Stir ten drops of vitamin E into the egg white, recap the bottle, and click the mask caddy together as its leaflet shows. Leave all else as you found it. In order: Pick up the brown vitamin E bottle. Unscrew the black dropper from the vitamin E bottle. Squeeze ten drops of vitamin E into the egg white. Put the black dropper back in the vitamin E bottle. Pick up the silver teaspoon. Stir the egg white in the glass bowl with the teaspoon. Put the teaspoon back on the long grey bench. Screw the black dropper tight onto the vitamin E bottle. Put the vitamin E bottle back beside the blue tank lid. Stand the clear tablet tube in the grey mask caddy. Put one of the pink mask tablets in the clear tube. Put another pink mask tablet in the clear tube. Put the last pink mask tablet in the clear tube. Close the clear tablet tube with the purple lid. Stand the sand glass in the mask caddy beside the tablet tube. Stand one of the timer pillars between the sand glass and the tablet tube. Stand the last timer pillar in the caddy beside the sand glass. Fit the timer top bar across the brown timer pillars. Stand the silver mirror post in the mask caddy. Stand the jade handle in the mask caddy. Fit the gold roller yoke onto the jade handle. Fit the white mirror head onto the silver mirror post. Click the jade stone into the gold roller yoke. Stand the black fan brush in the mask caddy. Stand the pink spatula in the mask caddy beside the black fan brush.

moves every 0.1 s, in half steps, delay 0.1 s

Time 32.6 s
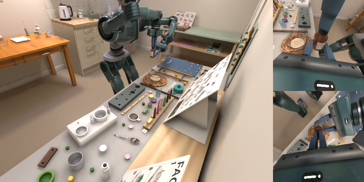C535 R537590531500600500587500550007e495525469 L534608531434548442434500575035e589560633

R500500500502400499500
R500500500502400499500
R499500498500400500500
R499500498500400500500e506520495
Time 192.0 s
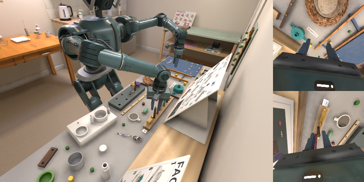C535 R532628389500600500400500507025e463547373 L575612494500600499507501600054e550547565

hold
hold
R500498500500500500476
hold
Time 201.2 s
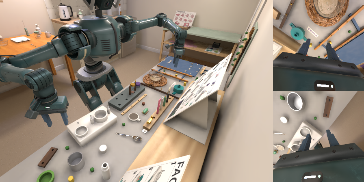C535 R424615346500600501401500487053e360573385 L575612494500600499507501600054e550547565

R447508427498544501500e502500499
R459528443498534501500
R477566467500518500500
R490590487e498502501
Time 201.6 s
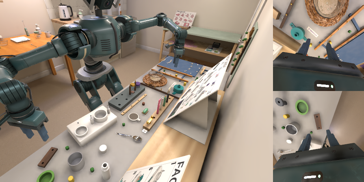C535 R412618331500600500402500518053e360573385 L575612494500600499507501600054e550547565

R498590497e500504500
R502574499e502502499
R502552499
R500530500
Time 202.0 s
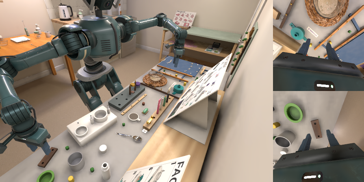C535 R411637329500600501402500520053e360573384 L575612494500600499507501600054e550547565

R498514501
hold
hold
hold
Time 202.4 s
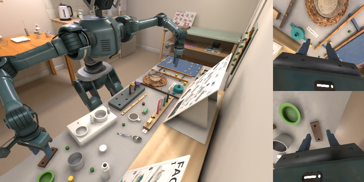C535 R411641329500600500402500520053e361573384 L575612494500600499507501600054e550547565

hold
R508512504498500501490
R513526508e508480487
R511532504e511470482
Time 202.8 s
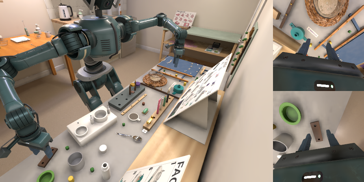C535 R412643330500600500402500520046e361571382 L575612494500600499507501600054e550547565

R504532502e511476484
R501520502
hold
hold
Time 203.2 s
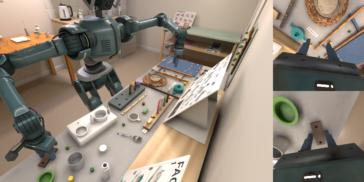C535 R413648330500600500402500520043e363568380 L575612494500600499507501600054e550547565

R500500500500500500460
R500500500500500500460
R500500500500500500463
hold
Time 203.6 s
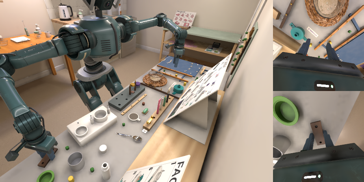C535 R413648330500600500402500520030e363568380 L575612494500600499507501600054e550547565

hold
hold
R500482500
R501460502
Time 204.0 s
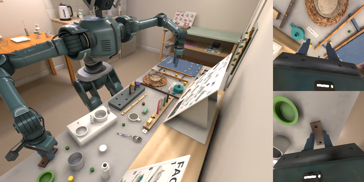C535 R413648330500600500402500520029e363568380 L575612494500600499507501600054e550547565

R501432502
R500408500e488508514
R501396502e491510512
R506396508e496504505
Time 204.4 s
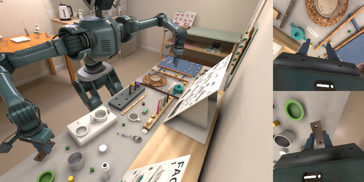C535 R413634330500600500402500520029e360569383 L575612494500600499507501600054e550547565

R523414533501502502500e500500500
R539438561501506502500e500500500
R550466580500508500500e500506503
R556488590500510500500
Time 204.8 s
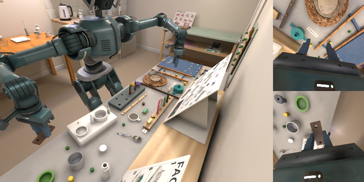C535 R418615338500600499402500522029e359569384 L575612494500600499507501600054e550547565

R559498594500510500500
R560498592502508499500
R559498594502508499500e520492477
R560498595502508499500e533488467
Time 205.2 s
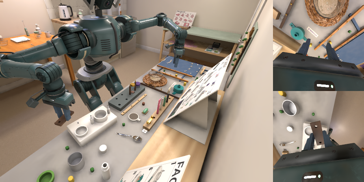C535 R431613358500600499404500529029e360568383 L575612494500600499507501600054e550547565

R561498594502510499500e541478459
R565498592502510499500e557468449
R573498580503508500500
R586498570502508499500
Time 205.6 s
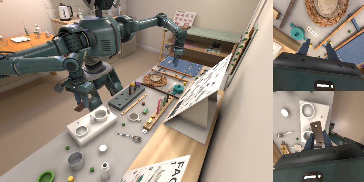C535 R444613378500600499407500536029e369564374 L575612494500600499507501600054e550547565

R587500572502510499500
R581498577502508499500
R574498584502508499500e633450467
R566498590502508499500e642452485
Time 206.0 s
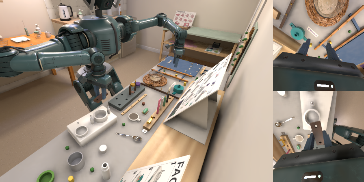C535 R462612394499600499409500542029e395553361 L575612494500600499507501600054e550547565

R557498598502508499500e639458498
R547498602502508499500
R535496606502508499500
R528498609502508499500
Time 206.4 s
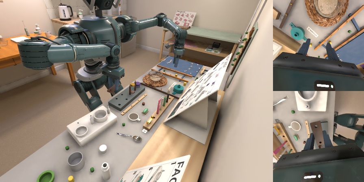C535 R475612414499600499412500547029e426543359 L575612494500600499507501600054e550547565

R531498607502510499500
R542498601503510500500e621480564
R546502591503508500500
R544508575502508499500
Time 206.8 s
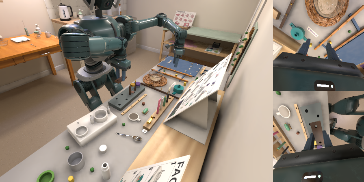C535 R482611437499600499415500553029e455538370 L575612494500600499507501600054e550547565

R528520547
R512528519
R504520505
hold
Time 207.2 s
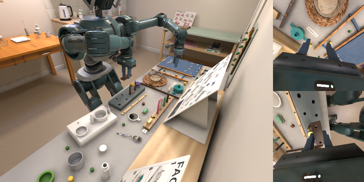C535 R489615448500600499417500556029e468540379 L575612494500600499507501600054e550547565

hold
hold
hold
R512502496
